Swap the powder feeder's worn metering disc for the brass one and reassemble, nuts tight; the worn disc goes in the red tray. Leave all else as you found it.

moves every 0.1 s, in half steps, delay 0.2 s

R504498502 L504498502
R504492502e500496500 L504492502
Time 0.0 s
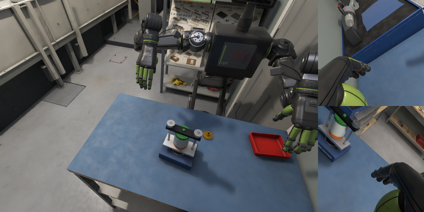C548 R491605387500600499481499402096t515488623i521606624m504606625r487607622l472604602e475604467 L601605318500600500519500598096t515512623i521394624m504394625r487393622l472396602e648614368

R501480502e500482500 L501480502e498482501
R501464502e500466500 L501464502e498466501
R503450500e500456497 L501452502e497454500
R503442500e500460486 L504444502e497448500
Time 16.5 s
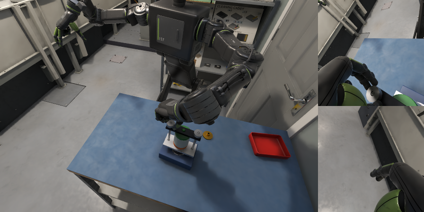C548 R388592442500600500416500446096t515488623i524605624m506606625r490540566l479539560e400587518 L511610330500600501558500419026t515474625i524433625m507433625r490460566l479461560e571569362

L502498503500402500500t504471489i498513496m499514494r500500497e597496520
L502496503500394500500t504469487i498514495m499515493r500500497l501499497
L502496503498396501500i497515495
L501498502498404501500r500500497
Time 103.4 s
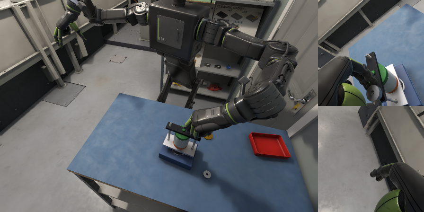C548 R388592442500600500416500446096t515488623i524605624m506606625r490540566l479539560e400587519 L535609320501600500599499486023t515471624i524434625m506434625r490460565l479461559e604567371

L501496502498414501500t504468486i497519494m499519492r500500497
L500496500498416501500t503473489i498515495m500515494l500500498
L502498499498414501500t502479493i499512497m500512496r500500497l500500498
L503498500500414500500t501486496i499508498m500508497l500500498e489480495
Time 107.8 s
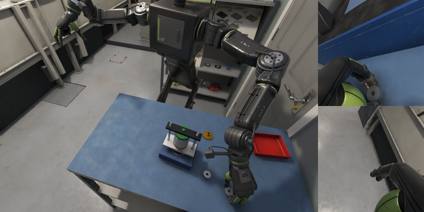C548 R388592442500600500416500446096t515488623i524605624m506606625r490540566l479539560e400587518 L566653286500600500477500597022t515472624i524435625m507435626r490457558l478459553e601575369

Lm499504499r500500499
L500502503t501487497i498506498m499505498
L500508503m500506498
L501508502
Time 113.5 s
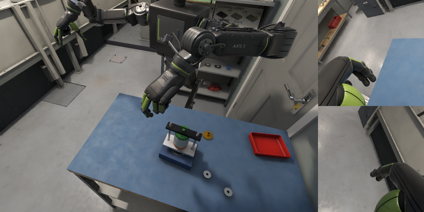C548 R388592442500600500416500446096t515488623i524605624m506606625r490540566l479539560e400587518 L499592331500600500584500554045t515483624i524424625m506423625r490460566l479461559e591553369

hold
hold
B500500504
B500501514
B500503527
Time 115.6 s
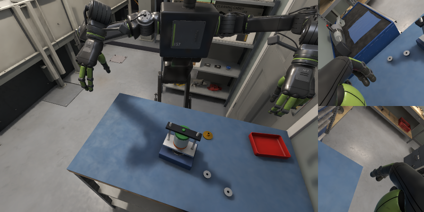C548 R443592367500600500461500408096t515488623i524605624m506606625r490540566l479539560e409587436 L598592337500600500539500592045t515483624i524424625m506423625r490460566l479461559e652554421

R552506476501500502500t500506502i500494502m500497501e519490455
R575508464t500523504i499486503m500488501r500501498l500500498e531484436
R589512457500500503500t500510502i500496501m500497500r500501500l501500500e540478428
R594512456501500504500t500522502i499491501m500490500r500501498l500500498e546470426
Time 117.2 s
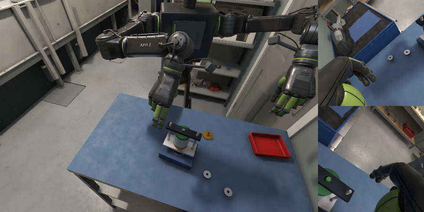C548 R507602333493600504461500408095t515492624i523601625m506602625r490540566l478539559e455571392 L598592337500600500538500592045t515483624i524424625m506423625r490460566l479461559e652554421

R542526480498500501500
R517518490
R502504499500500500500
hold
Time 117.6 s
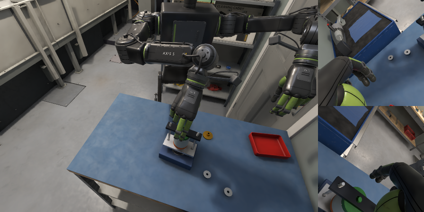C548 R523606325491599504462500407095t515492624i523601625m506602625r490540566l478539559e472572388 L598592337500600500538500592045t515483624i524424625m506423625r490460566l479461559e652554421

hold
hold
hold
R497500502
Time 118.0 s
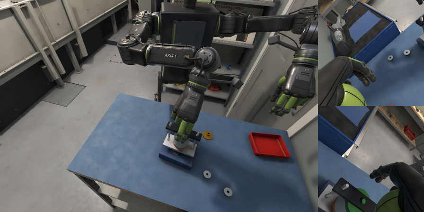C548 R523607325491599504462500407095t515492624i523601625m506602625r490540566l478539559e473572387 L598592337500600500539500592045t515483624i524424625m506423625r490460566l479461559e652554421

R494500502
R494498502
hold
hold
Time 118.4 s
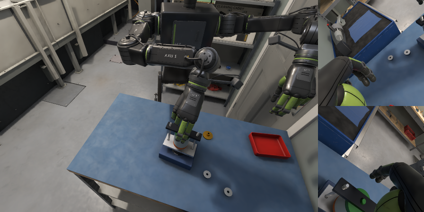C548 R523607325491599504462500408095t515492624i523601625m506602625r490540566l478539559e473573387 L598592337500600500538500592045t515483624i524424625m506423625r490460566l479461559e652554421

R498526504500502500500t500506500i500493500m500494500
R497554502t500513500i500487500m500488500e499526498
R497560502i500488500m500488500e496526501
R498548501t500511500i500488500m500488500
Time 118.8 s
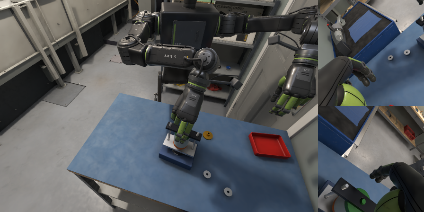C548 R523609325491599504461500408093t515493624i523600625m506601625r490540566l478539559e472574387 L598592337500600500538500592045t515483624i524424625m506423625r490460566l479461559e652554421

R500528503t500512500i500488500m500488500
R498506504t500514500i500488500m500488500
Rt500511500i500495500m500489500
Rt500498500i501500500m500495500
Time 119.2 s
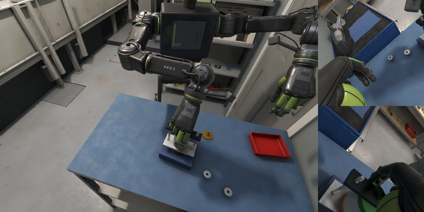C548 R523620324491599504461500408061t515508625i523583625m506585625r490540566l478539559e472579388 L598592337500600500538500592045t515483624i524424625m506423625r490460566l479461559e652554421

Rt500503500i500498500m500499500
Rt500508499i500495500m500497499r500500497l501500498
Rt500515498i499493499m500496498
Rr500500497l501500497
Rt501514499i499492499m500493499r500500497l501500497
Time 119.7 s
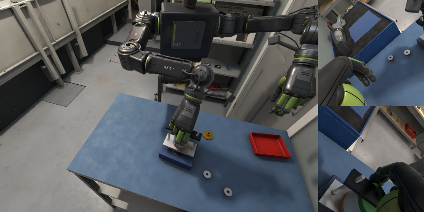C548 R523620325491599504461500408053t515511625i524579626m506579626r490540566l479539559e472579388 L598592337500600500538500592045t515483624i524424625m506423625r490460566l479461559e652554421

Rr500500497
Rr500500497l500500498
Rr500500497l500500498
R498496501
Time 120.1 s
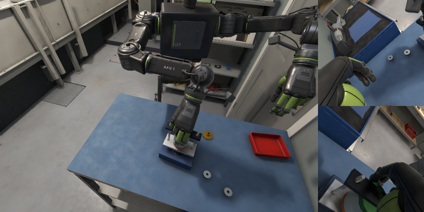C548 R523620325491599504461500408051t515513624i524579625m506579625r490540562l479539555e472579388 L598592337500600500538500592045t515483624i524424625m506423625r490460566l479461559e652554421

R498480501t501514498r500501497l500501498
R500460503
R498448504
R498442504r499501499l500501499
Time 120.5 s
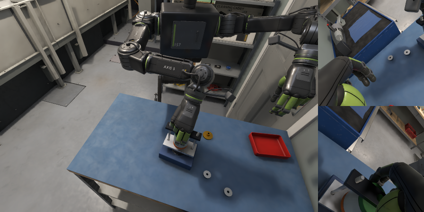C548 R523618324491599504461500408051t515513625i524578625m506579626r491541558l479540553e472577387 L598592337500600500538500592045t515483624i524424625m506423625r490460566l479461559e652554421

R497426502
R498410501
R497398502r500501499l500501499e520440503
R493396505
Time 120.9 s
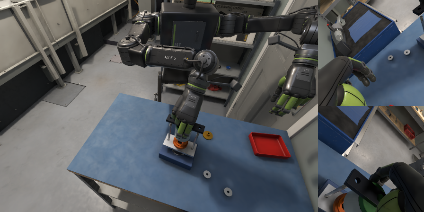C548 R523607325491599504461500408051t515513624i524578625m506579626r490542557l478541552e473572388 L598592337500600500538500592045t515483624i524424625m506423625r490460566l479461559e652554421

R471412511
R447440518e456462514
R426490523e427484515
R418538526e413520515
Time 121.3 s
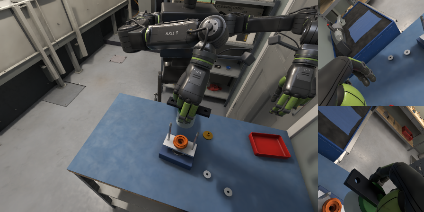C548 R521586325491599504461500408051t515513624i524578625m506579626r490542556l478542551e474561389 L598592337500600500538500592045t515483624i524424625m506423625r490460566l479461559e652554421

R419566528e414542517
R424566527e422542521
R426568527e425542526
R428570526
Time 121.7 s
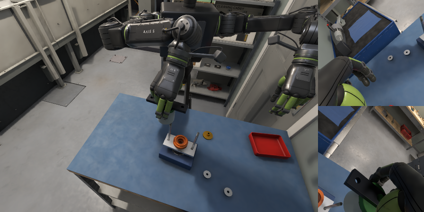C548 R504592330491599504461500408051t515513624i524578625m506579626r490542556l478542551e455562393 L598592337500600500538500592045t515483624i524424625m506423625r490460566l479461559e652554421

R433576523
R443584520
R460592516
R474596511
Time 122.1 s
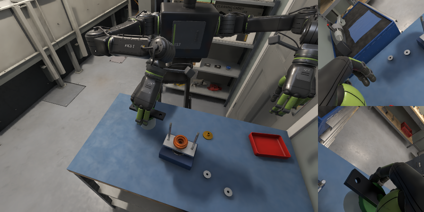C548 R489608335491599504461500408051t515513624i524578625m506579626r490542556l478542551e439572399 L598592337500600500538500592045t515483624i524424625m506423625r490460566l479461559e652554421

R486600508
R493596505
R500582503
R501562504
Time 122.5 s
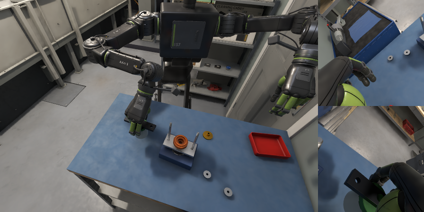C548 R482630337491599504461500408051t515513624i524578625m506579626r490542556l478542551e433583404 L598592337500600500538500592045t515483624i524424625m506423625r490460566l479461559e652554421

R501534504
hold
hold
hold
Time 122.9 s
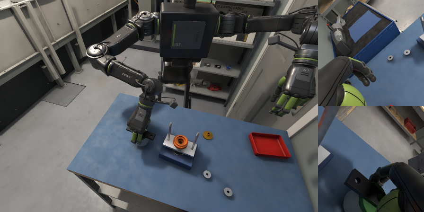C548 R482644337491599504461500408051t515513624i524578625m506579626r490542556l478542551e434590404 L598592337500600500538500592045t515483624i524424625m506423625r490460566l479461559e652554421

hold
hold
R500494500
hold
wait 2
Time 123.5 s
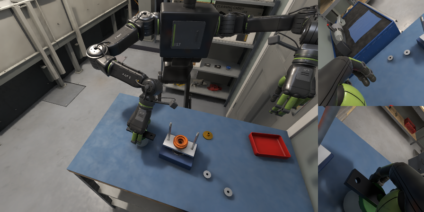C548 R482644337491599504461500408051t515513624i524578625m506579626r490542556l478542551e434590404 L598592337500600500538500592045t515483624i524424625m506423625r490460566l479461559e652554421

R500500503
R500504503
R500508503
R500508503
R500508503
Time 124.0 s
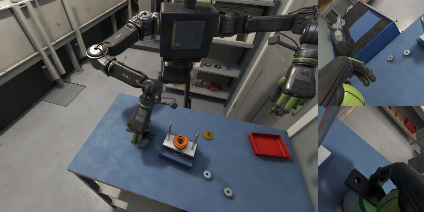C548 R482645337491599504461500408051t515513624i524578625m506579626r490542556l478542551e434590404 L598592337500600500538500592045t515483624i524424625m506423625r490460566l479461559e652554421

R500508503
R500504503
R500496503
hold
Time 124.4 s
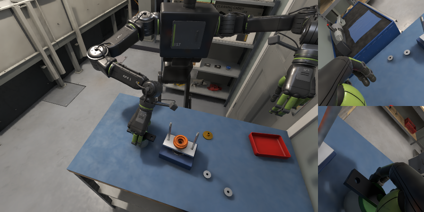C548 R482647337491599504461500408051t515512624i524578625m506579625r490542556l478542551e434592404 L598592337500600500538500592045t515483624i524424625m506423625r490460566l479461559e652554421

hold
hold
hold
hold
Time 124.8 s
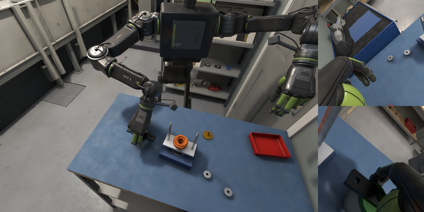C548 R482647337491599504461500408051t515513624i524578625m506579626r490542556l478542551e434592404 L598592337500600500538500592045t515483624i524424625m506423625r490460566l479461559e652554421

R498498501t500511499i500495499m500495498r500501500
Rt500504500i500498500m500498500r500501500
Rt500499500i500501500m500501500r500499500
R500498503t500497500i500503500m500503500r500499500
Rt500495500i500505500m500505500
Rt500484500i500517500m500517500r500499504l500498504
Rt500488500i500515500m500514500l500499503
Rt500492500i500510500r500499507l501498506
Rr500499505l500500503
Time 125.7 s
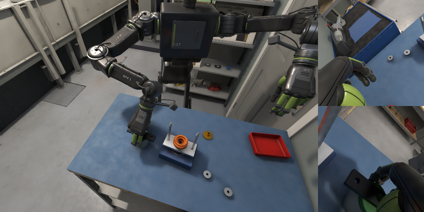C548 R482647337491599504461500408065t515506625i524585626m506586626r490542557l478542552e434592404 L598592337500600500538500592045t515483624i524424625m506423625r490460566l479461559e652554421

Rt500501500r500499504l500500503
R500494503t500501500r500500502l500500502
R498474501r500500502
R498452501
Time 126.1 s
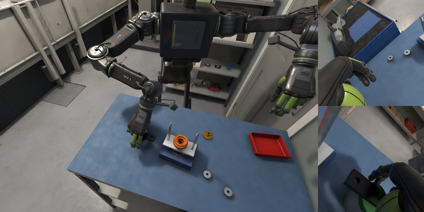C548 R482647337491599504461500408083t515498625i524596626m506596625r490540564l478540557e434592404 L598592337500600500538500592045t515483624i524424625m506423625r490460566l479461559e652554421

R498442501l501500501
R501438502
R507430500l500499501
R517422496501500502500l500499501e517464483
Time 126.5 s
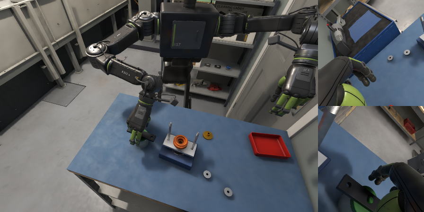C548 R482639337491599504461500408082t515499625i524596626m506596625r490540566l478540558e433588404 L598592337500600500538500592045t515483624i524424625m506423625r490460566l479461559e652554421

R538424488e537460469
R561430482501500504500 Le498502497
R578450479
R591462473500500503500
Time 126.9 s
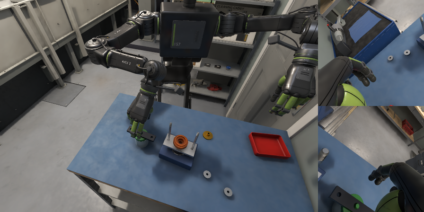C548 R486623336490599504461500408082t515499625i524596626m506596625r490540566l479539560e437581400 L598592337500600500538500592045t515483624i524424625m506423625r490460566l479461559e652554421

R594484473
R592484471501500502500
R589500474501500502500
R580518478500500503500
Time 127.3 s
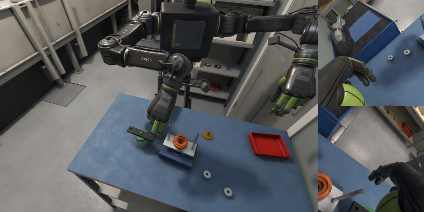C548 R505615330488599506461500408082t515499625i524596626m506596625r490540566l479539560e456576391 L598592337500600500538500592045t515483624i524424625m506423625r490460566l479461559e652554421

R551538486
R521546495498500501500
R503532500
hold
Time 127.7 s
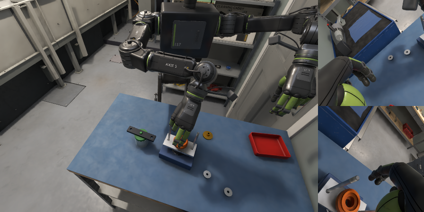C548 R522619325486599507461501408082t515499625i524596626m506596625r490540566l479539560e474577387 L598592337500600500538500592045t515483624i524424625m506423625r490460566l479461559e652554421

hold
hold
R498518504500498500500t500504500i500496500m500495500
R497540502
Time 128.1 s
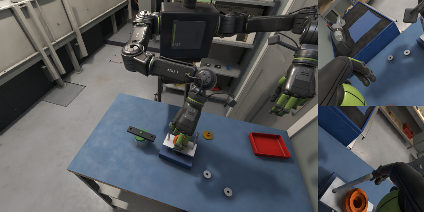C548 R523623324485599506461500408082t515499625i524596626m506596625r490540566l479539560e475580387 L598592337500600500538500592045t515483624i524424625m506423625r490460566l479461559e652554421

R497554502t500504500m500495500
R497554502t500503500i500497500m500497500e506524501
R498546504t500503500i499499500l500500499e506518501
R498534504t500501500i500498500l501500500
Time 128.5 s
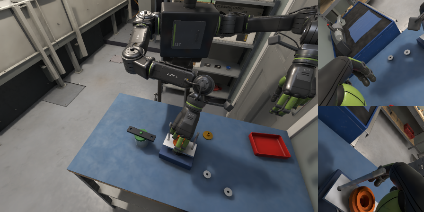C548 R523630324485599506462500408074t515502625i524592626m506591625r490540566l479539560e475584388 L598592337500600500538500592045t515483624i524424625m506423625r490460566l479461559e652554421

R498518504t500503500i500499500m500498500
Rt500500499m501500500
Rt500504500m500498500
Rt500499500m500501500
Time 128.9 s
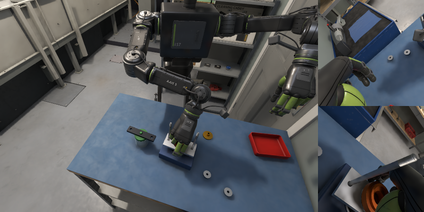C548 R523639325485599506462500408070t515505625i524590626m506589625r490540566l479539559e475587388 L598592337500600500538500592045t515483624i524424625m506423625r490460566l479461559e652554421

hold
hold
R497498502
Rt500499500
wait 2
Rt500511500i500489500m500488500
hold
Rt500511500i500490500m500488500
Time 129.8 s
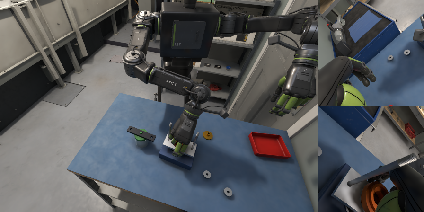C548 R523639325485599506462500408070t515505625i524589626m506589625r490540566l479539560e475587388 L598592337500600500538500592045t515483624i524424625m506423625r490460566l479461559e652554421

Rt500499500i500501500m500499500
Rt500505500i499499500m500498499r500500499l500500499
Rt501511499i499496499m500495498r500500497l500500497
Rt501514498i499494499m500493498
Ri500494499r500500497
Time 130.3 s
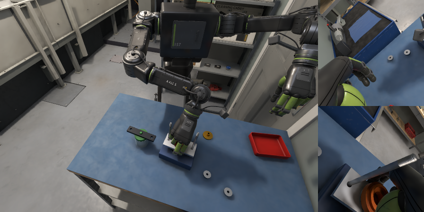C548 R523639324485599506462500408056t515511625i524582626m506581626r490540566l479539559e475587388 L598592337500600500538500592045t515483624i524424625m506423625r490460566l479461559e652554421

Rt500515498i500492499m500491498r500500497l501500497
hold
Rr500500497
Rr500500497l500500498
hold
